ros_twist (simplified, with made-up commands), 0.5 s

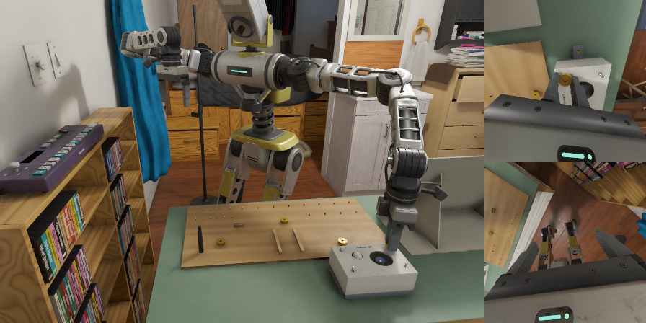R 320 -118 327, 0 0 -100, 0 -100 0, 110. L 305 636 85, 0 0 -100, 90 43 0, 23. Base. Camera 1013 748 569, -71 -58 -40, -63 78 0

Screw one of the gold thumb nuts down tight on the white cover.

right_twist: {linear: {x: 0.000, y: 0.000, z: 0.000}, angular: {x: 0.00, y: 0.00, z: 0.00}}
right_gripper: {position: 0.110}
left_twist: {linear: {x: 0.001, y: 0.001, z: 0.000}, angular: {x: -0.01, y: 0.01, z: -2.15}}
left_gripper: {position: 0.021}
cmd_vel: {linear: {x: 0.000, y: 0.000}, angular: {z: 0.000}}
